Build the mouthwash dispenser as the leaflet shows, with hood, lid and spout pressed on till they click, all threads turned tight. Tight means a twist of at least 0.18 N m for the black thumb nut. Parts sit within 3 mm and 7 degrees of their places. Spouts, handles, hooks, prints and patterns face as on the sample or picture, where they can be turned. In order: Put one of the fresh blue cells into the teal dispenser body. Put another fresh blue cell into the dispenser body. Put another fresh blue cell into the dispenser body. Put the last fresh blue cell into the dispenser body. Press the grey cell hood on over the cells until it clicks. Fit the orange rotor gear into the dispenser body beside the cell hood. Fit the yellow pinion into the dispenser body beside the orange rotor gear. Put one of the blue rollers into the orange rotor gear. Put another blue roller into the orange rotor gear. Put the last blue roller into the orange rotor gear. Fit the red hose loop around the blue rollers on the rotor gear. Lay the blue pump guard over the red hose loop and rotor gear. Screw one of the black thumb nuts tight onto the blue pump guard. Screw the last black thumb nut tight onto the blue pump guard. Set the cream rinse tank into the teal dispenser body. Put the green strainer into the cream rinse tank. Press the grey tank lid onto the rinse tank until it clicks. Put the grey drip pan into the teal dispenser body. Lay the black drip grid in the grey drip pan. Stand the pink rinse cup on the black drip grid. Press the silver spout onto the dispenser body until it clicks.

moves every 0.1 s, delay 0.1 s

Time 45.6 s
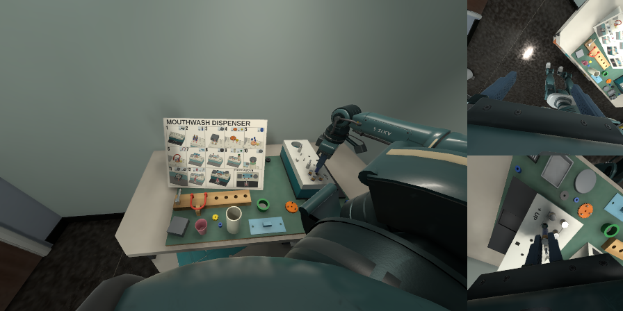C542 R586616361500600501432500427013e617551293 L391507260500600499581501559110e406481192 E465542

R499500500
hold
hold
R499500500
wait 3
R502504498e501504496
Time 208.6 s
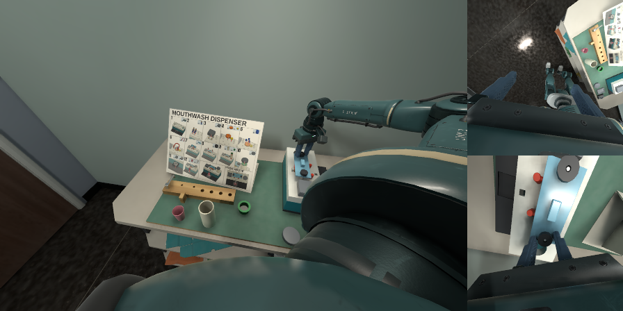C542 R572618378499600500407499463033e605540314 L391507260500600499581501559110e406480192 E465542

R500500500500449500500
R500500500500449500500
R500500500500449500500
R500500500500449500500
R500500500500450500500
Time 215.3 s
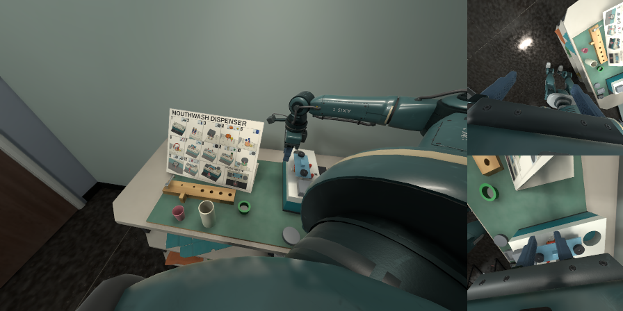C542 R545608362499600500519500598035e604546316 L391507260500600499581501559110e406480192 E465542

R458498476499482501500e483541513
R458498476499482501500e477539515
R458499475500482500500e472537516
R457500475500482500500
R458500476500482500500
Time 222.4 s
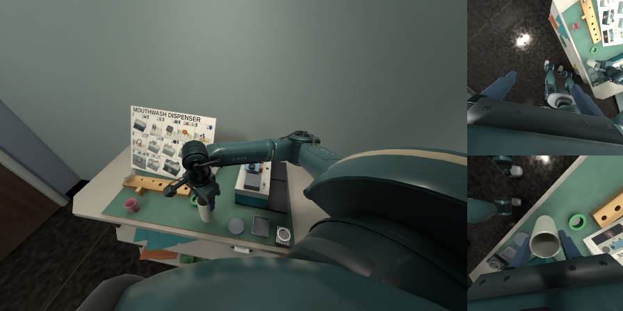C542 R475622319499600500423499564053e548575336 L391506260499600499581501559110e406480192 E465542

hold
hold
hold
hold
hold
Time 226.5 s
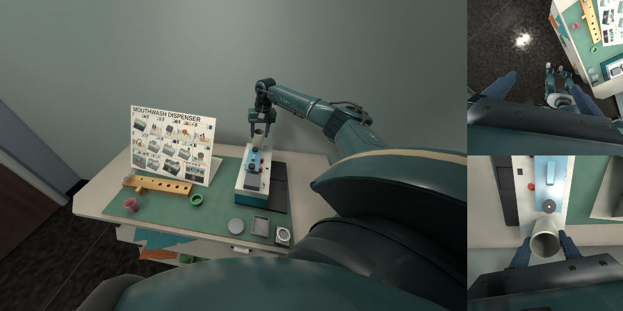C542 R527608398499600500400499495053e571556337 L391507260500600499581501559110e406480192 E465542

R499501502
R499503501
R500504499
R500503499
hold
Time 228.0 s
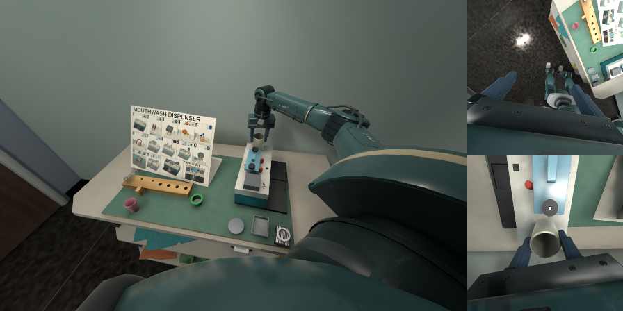C542 R527614398499600500400499495058e571558337 L391507260500600499581501559110e406480192 E465542

R500500500
hold
R500493500
R500480500
R494473495500499500500
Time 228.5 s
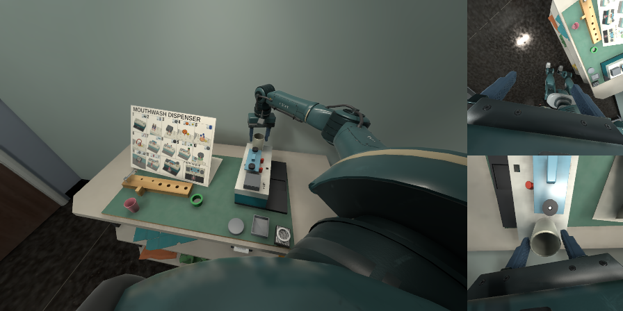C542 R526610398499600500400499495061e571557337 L391507260500600499581501559110e406480192 E465542

R483475486500496500500
R472481477500493500500
R465490471499492500500
R462497468499491500500
R462502467500491500500
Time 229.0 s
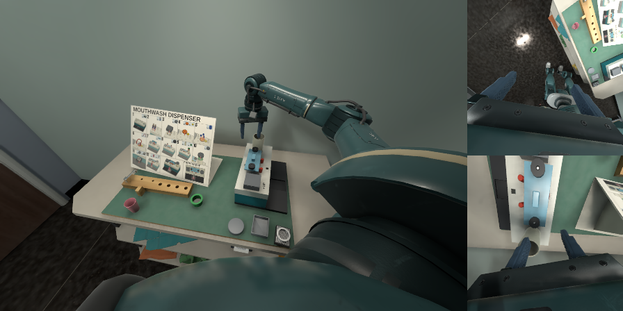C542 R514602387499600500401499485061e571556337 L391507260500600499581501559110e406480192 E465542

R461504467500491500500
R461506468499491500500
R462509468499491500500e483505504
R463513469500491500500
R464519470500491500500
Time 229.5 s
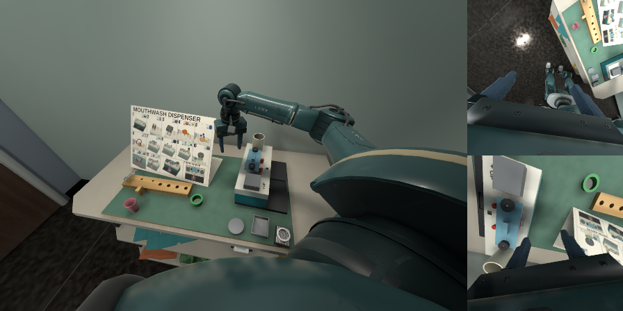C542 R493605369500600500405499468061e563559339 L391507260500600499581501559110e406480192 E465542

R468526472500492500500
R469530474500493500500
R470532475500493500500
R470532476500493501500
R471533476500493501500
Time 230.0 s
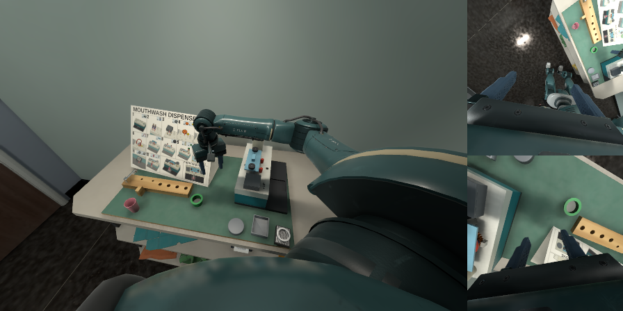C542 R473623352500600500412500453061e548568339 L391507260500600499581501559110e406480192 E465542

R472534476500493500500
R472534476500493500500
R476532480500494500500
R483528486500496500500
R491521491
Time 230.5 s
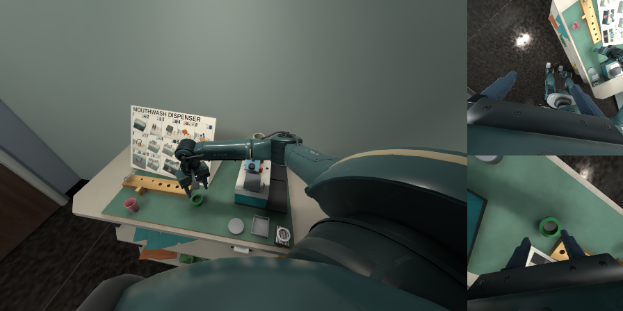C542 R460641340500600499418500443061e535577335 L391507260500600499581501559110e406480192 E465542

R497509497
hold
hold
hold
R500506500
R499513500500499501500
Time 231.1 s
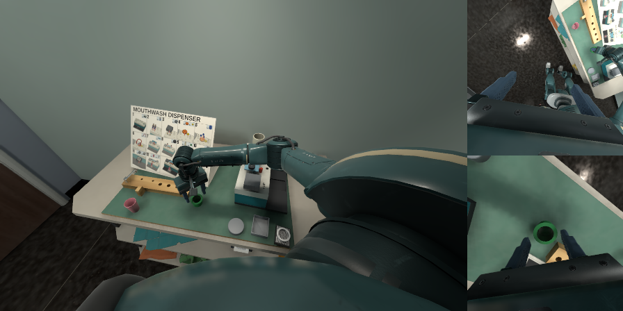C542 R459643339500600500418500443061e534579334 L391507260500600499581501559110e406480192 E465542

R499513500
R500509500
R500505500
hold
hold
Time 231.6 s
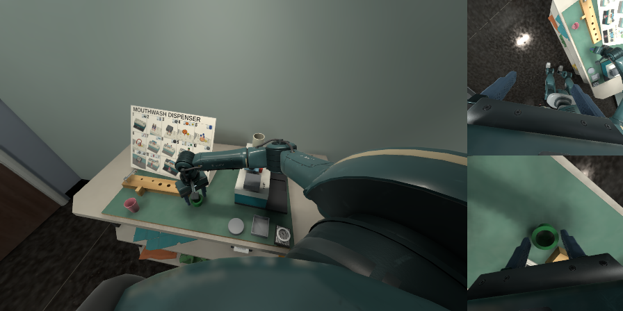C542 R459648339499600499418499442061e534580333 L391507260500600499581501559110e406480192 E465542

R500500500500500500497
R500500500500500500497
R500500500500500500497
R500500500500500500497
hold
R500500500500500500497
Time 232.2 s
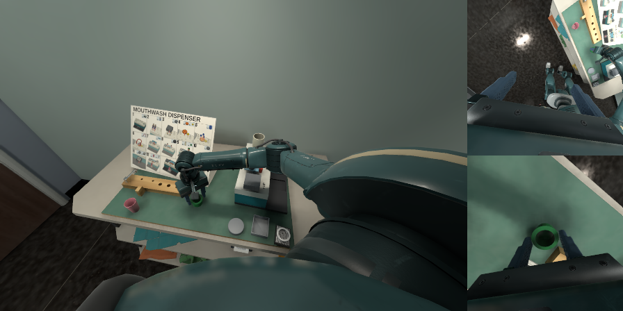C542 R459648339499600499418499442055e534580333 L391507260500600499581501559110e406480192 E465542

hold
R500500500500500500497
hold
R500500500500500500497
R501498500500500500497
R503488502500500500497
R506476506500500500497
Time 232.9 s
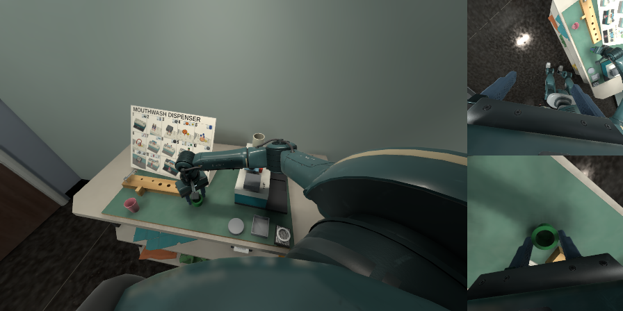C542 R460647339499600499418499442052e534580333 L391507260500600499581501559110e406480192 E465542

R514468512500500500497
R522465518500500500497
R525464521500500500497
R526463522500500499497
R526462522500499499497
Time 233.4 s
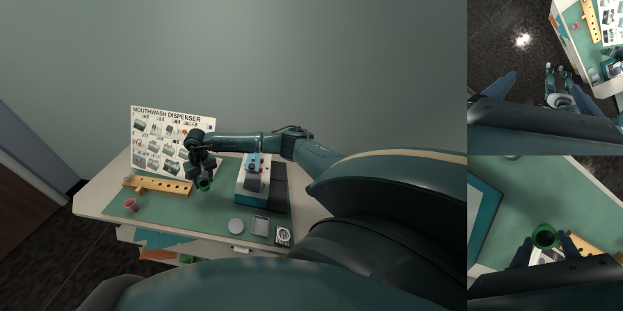C542 R471627349499600500418499442052e546570338 L391507260500600499581501559110e406480192 E465542

R526463522500499500497
R526464522500500500497
R527465523500500500497
R529470525500499500497
R532475528499499499497
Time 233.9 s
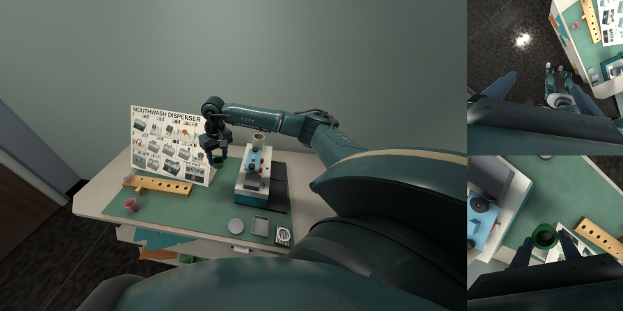C542 R486607363499600500419499441052e558560340 L391507260500600499581501559110e406480192 E465542

R534480529499500499497
R537483531500500500497
R537485531501499500497
R537487531500499500497
R537489532500500500497
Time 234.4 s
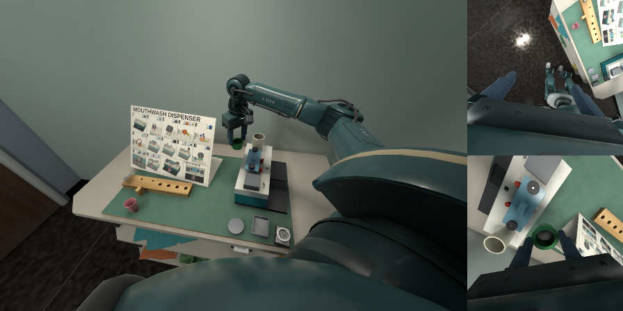C542 R505598380499600499420499440052e568554339 L391507260500600499581501559110e406480192 E465542

R538492532500500500497
R538497531501499499500
R536501531
R527507524500499500497
R518510515
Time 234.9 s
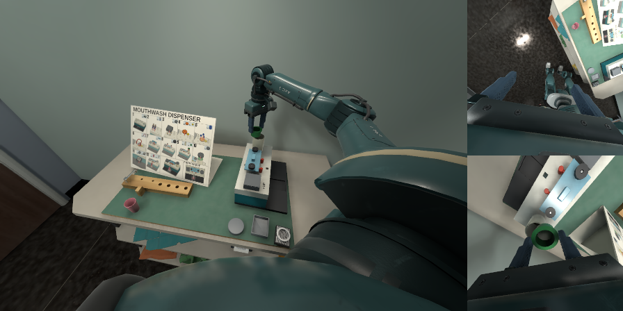C542 R524597397499600499421499439052e571552338 L391507260500600499581501559110e406480192 E465542

R509507507
hold
hold
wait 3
R499500500
hold
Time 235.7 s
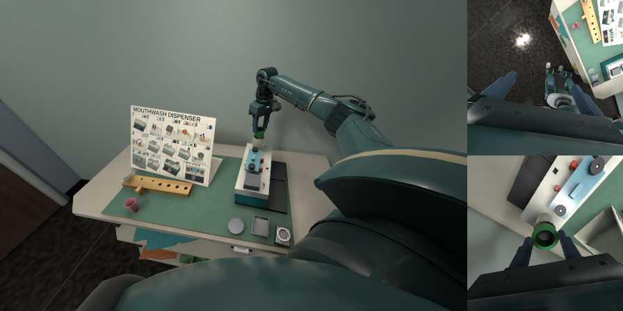C542 R527599398499600500421499439052e571553338 L391507260500600499581501559110e406480192 E465542

hold
hold
R500503500
R500506500
R500508501
R500508501
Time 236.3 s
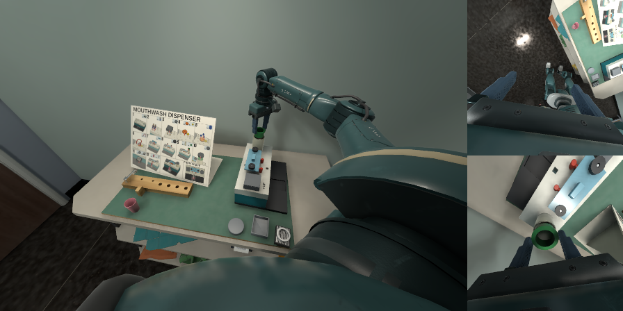C542 R526601398499600500421499439052e571553338 L391507260500600499581501559110e406480192 E465542

R500505500
hold
hold
R500505500
R500510500
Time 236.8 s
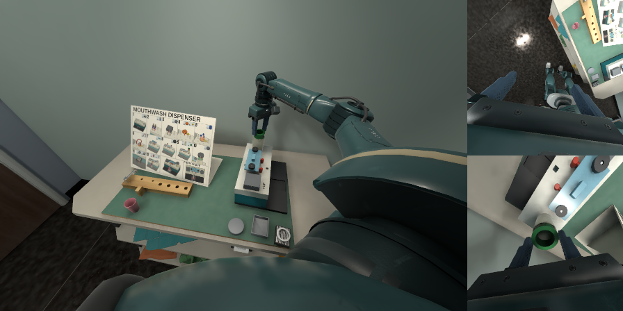C542 R526602399499600500421499439052e571554338 L391507260500600499581501559110e406480192 E465542

R500512500
R500511500
R500507500
hold
R500500500500500500497
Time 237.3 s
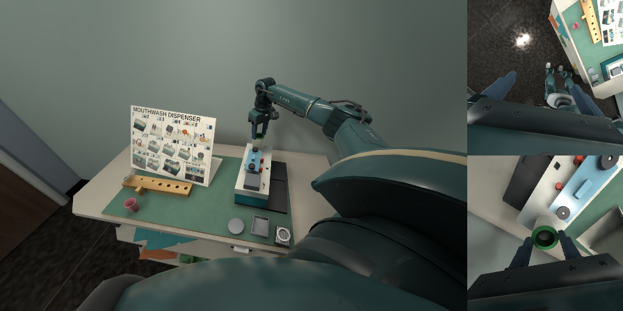C542 R526608399499600500421499439052e571555337 L391507260500600499581501559110e406480192 E465542

hold
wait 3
R500500500500500500510
R500500500500500500508
hold
hold
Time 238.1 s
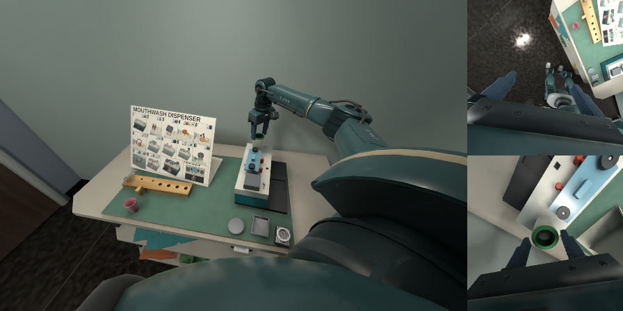C542 R526608399499600500421499439060e571555337 L391507260500600499581501559110e406480192 E465542

R499495497
R497485493500498500500
R494482481500493500500
R489488465500487500500
R486495454500483500500
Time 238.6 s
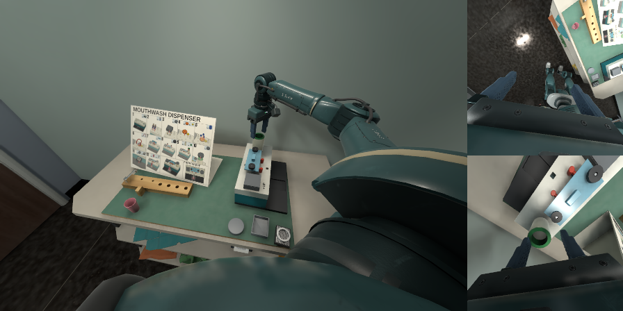C542 R524602390499600500428500430060e576554335 L391507260500600499581501559110e406480192 E465542

R484499451500482500500
R484503451499482500500
R484506450499481500500
R484508451499482500500e509497495
R484510450499482500500
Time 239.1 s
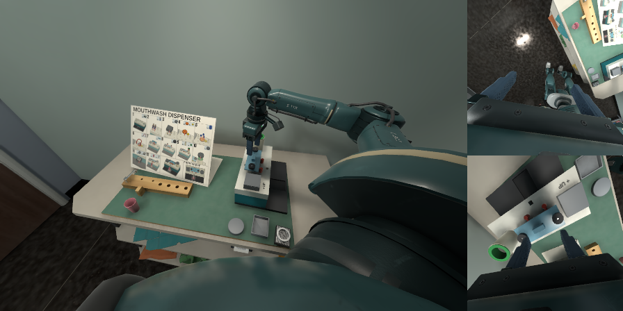C542 R516603363500600501456500410060e584553331 L391507260500600499581501559110e406480192 E465542

R484511450499482500500
R484513451499482500500
R484515453499482500500
R484517452499482500500
R485519453500483500500
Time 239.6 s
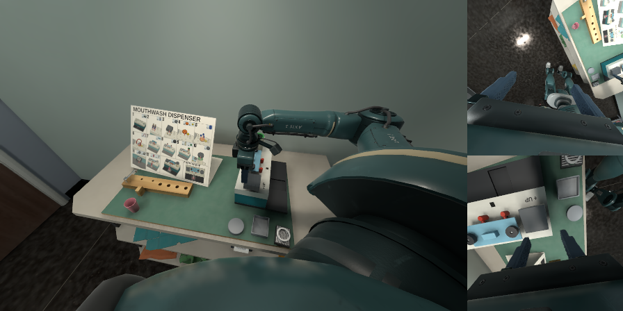C542 R508611335500600500490500401060e583556332 L391506260500600499581501559110e406480192 E465542

R487523457500484501500
R488531463499486501500
R490538469499489500500
R492539476500491500500
R495535483500494500500
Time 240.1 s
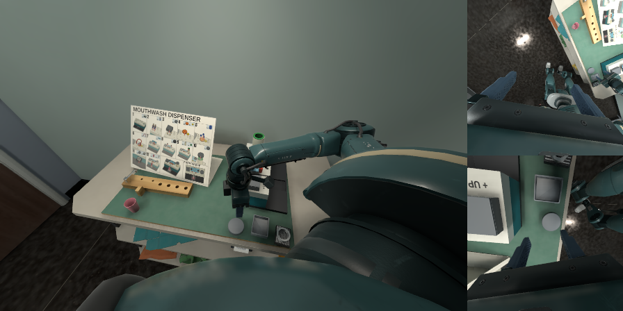C542 R502628316500600500514500401060e575567332 L391506260500600499581501559110e406480192 E465542

R497525490500497500500
hold
hold
R500500500
hold
R501507500500499500509
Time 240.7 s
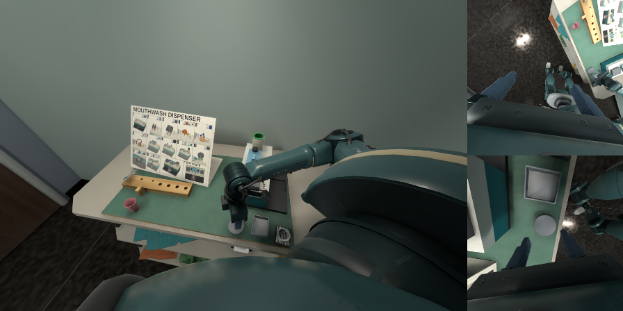C542 R501635313500600500517500401060e574571332 L391506260500600499581501559110e406480192 E465542

R501519500
R500529500
R500534500
R500532501e496509497
R500525500e496507498
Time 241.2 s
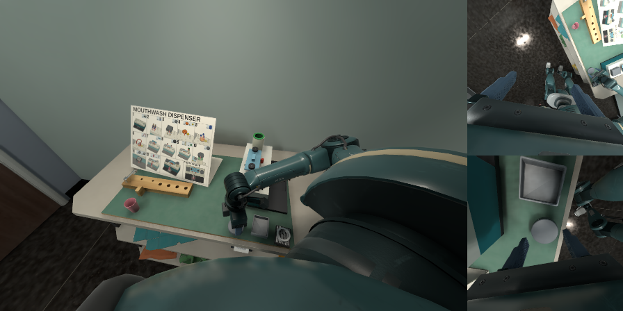C542 R501648313500600500518500402069e572576330 L391507260500600499581501559110e406480192 E465542

R500515500e498504499
hold
hold
R500500500
hold
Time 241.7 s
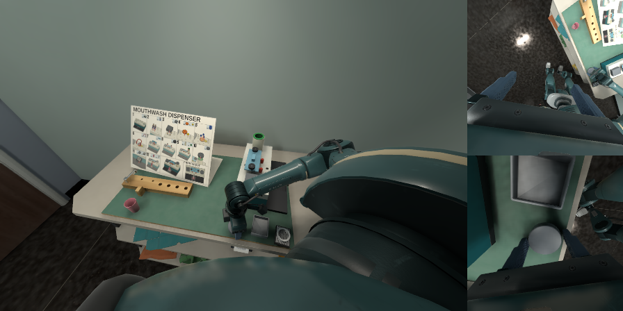C542 R501654314500600500518500402069e572577330 L391507260500600499581501559110e406480192 E465542

R500500500500500500460
R500500500500500500460
R500500500500500500460
R500500500500500500460
R500500500500500500490
R500500500500500500490
R500493501500500500490
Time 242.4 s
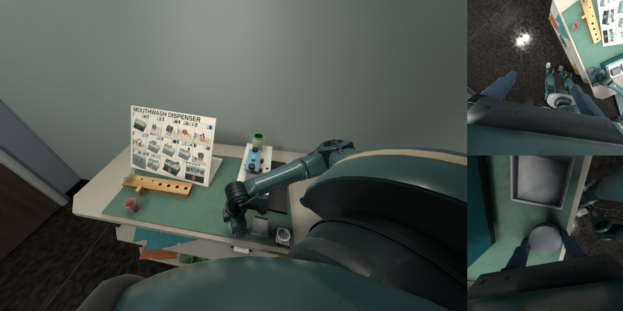C542 R501654313500600500518500402061e572577330 L391507260500600499581501559110e406480192 E465542

R501480502
R502467505
R503458509
R504454511499499500500
R504452512499498500500
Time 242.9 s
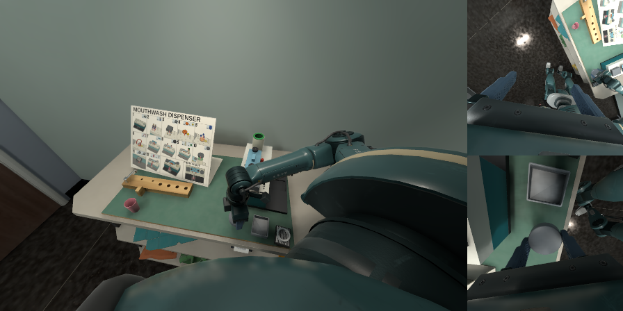C542 R502638317499600500518500402061e575571331 L391507260500600499581501559110e406481192 E465542

R504452514
R506453517500499500500
R509459524500498500500
R512470535500496499500
R515479542500495499500
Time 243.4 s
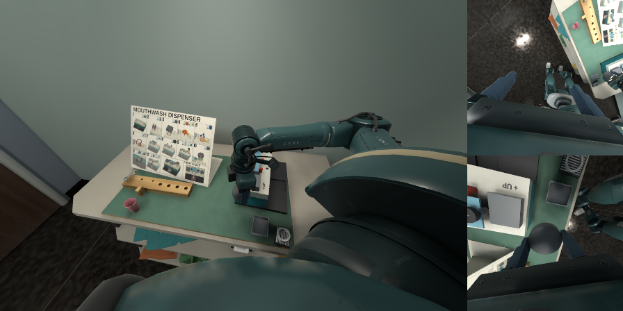C542 R507612330499600500523500403061e582557332 L391507260500600499581501559110e406481192 E465542

R516483544500496500500
R517485546501496500500
R517486547501495500500
R517487547500495500500
R517490547500495500500
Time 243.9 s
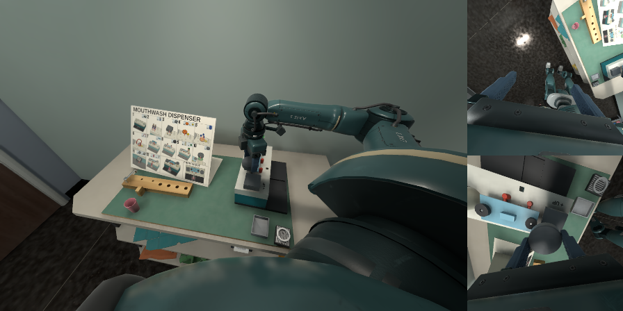C542 R515604355499600499532499405061e587552330 L391507260500600499581501559110e406481192 E465542

R517491547501495500500
R517492547501495500500
R517494547501495500500
R517496548501495499500e486497509
R517499547501495499500
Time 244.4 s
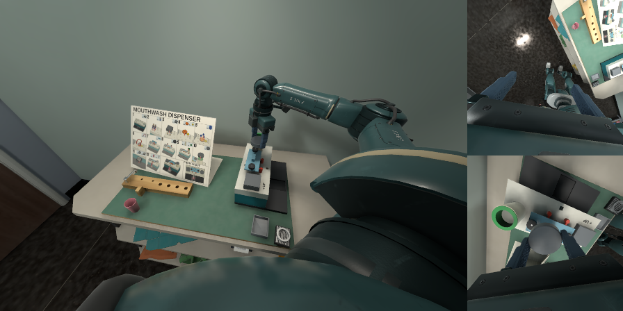C542 R524600379499600499540500408061e584552332 L391507260500600499581501559110e406480192 E465542

R517502548501495500500
R514506540501496500500
R510510530501497499500
R506509518501498499500
R502505507
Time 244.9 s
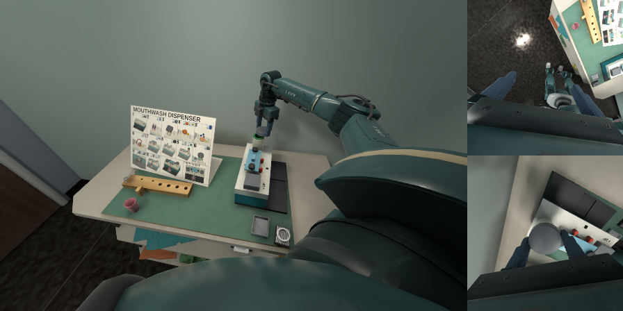C542 R531603400499600499547500411061e572552337 L391507260500600499581501559110e406480192 E465542

hold
hold
hold
R498501499503500500500
R495502497506500501500
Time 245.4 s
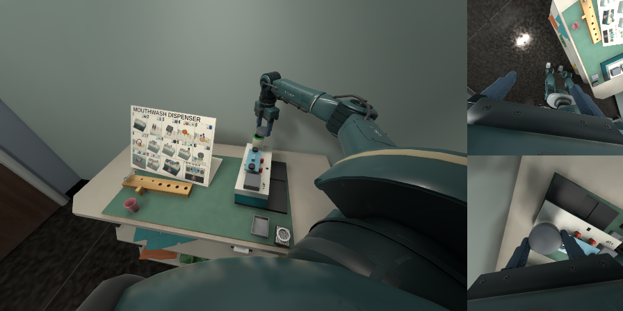C542 R531603401499600501547501412061e572552337 L391507260500600499581501559110e406480192 E465542

R493502495509500502500
R491502494510500502500
R492502495509500501500
R494502496506500501500
R497505498503500501500
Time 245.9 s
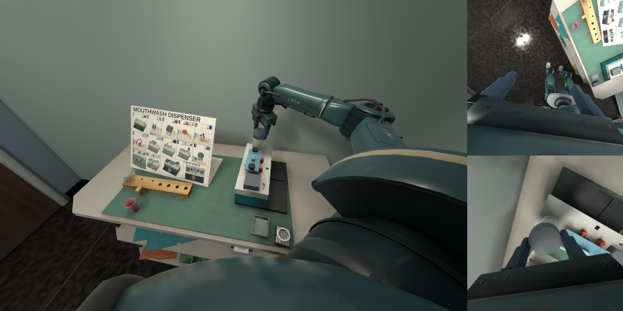C542 R527605398497598518546517413061e580553333 L391507260500600499581501559110e406480192 E465542

R499507499
R500505502
R500502504499500499500
R499501503494500499500
R500502501490500499500
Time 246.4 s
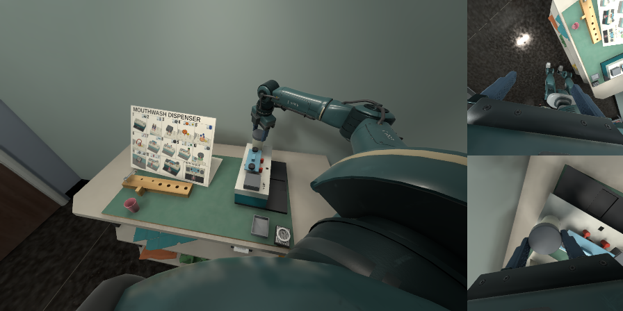C542 R526607399497599517546516413061e580554334 L391507260500600499581501559110e406480192 E465542

R500503500488500499500
R500503499489500499500
R500501498494500499500
R500500499
hold
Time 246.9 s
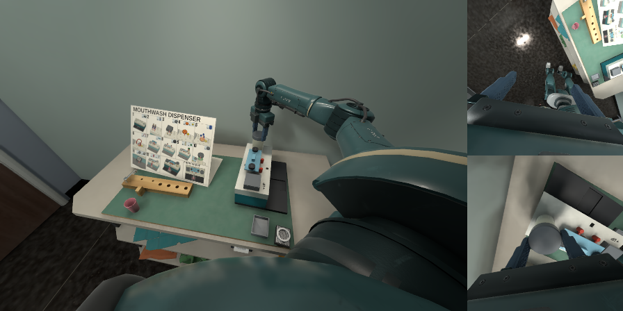C542 R526608398499600500547500411061e571554337 L391507260500600499581501559110e406480192 E465542

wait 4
R501500501
hold
hold
hold
R500506500
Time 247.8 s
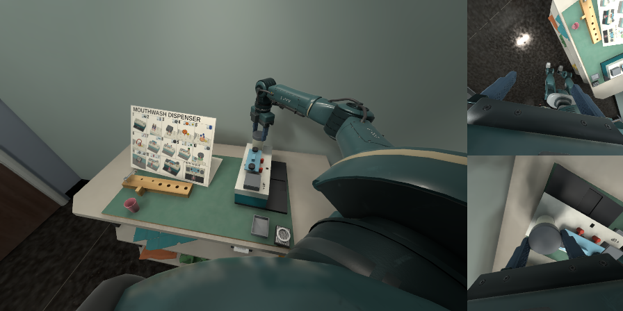C542 R527608399499600500546501411061e571554337 L391507260500600499581501559110e406480192 E465542

R500512500
R500514500
R500518500
R500524501
R501529501
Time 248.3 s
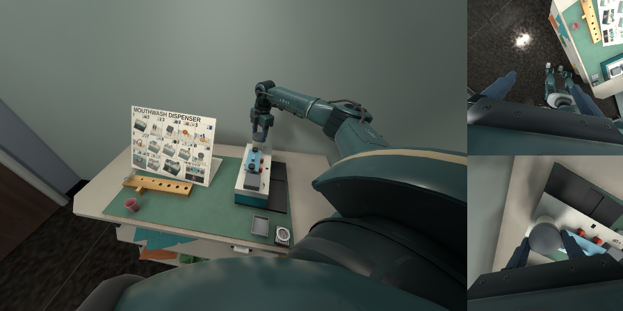C542 R526610400499600501546501411061e571555339 L391507261500600499581501559110e406481193 E465542

R501529500
hold
hold
hold
R501516501
